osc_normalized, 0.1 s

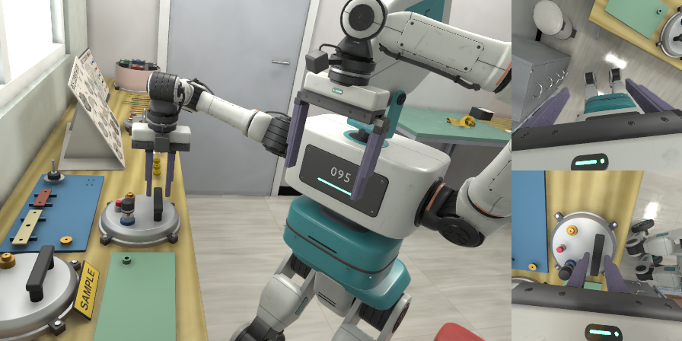R 360 -356 899, 0 0 -100, -83 55 0, 33. L 303 36 1103, 0 0 -100, 0 -100 0, 128. Base. Camera 839 305 1360, -72 -56 -42, -66 73 16

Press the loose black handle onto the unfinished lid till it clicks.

[-0.025, 0.026, 0.093, 0.000, 0.000, 0.000, 0.48, 0.000, 0.000, 0.000, 0.000, 0.000, 0.000, -1.00, 0.000, 0.000, 0.000]
